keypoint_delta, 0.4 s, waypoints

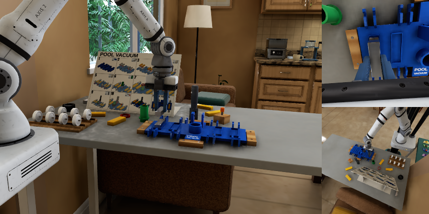R 5 261 1024, -1 100 0, 97 1 -25, 22. Base. Camera 1169, 1 24 97, 100 -2 0

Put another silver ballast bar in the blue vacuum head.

R552531485515501497492500503 B500500500
